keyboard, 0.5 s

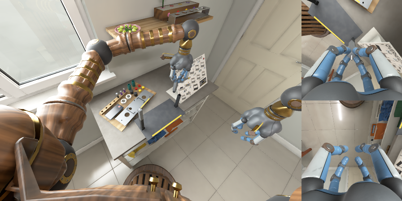R 479 558 221, 0 100 0, 19 0 98, 38, tips 0 -29 179, 28 0 179, 0 29 178, -28 0 179. L 171 481 549, -1 100 -1, -59 0 80, 14, tips 0 17 177, 17 0 178, 0 -17 177, -17 0 178. Base. Camera 806, 0 79 61, 100 0 0

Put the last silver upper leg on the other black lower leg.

L> d43 f9 w1 x14
